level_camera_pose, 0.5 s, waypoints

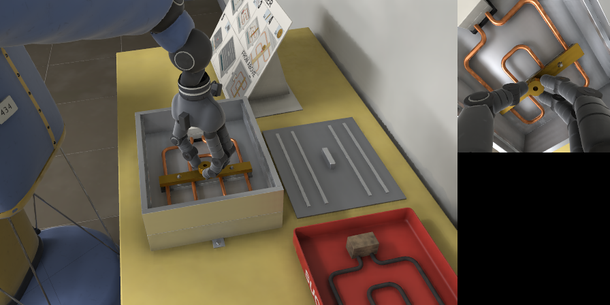R -85 657 732, 0 100 0, 85 0 -53, 17, tips 0 -20 176, 15 20 177, -15 19 177. Camera 1580, -3 65 76, 100 5 0
R479664433500600500585500447017t500500500i500500500m500500500

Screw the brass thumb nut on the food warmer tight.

R479664433500600500515500401003t500521491i500484494m500484494
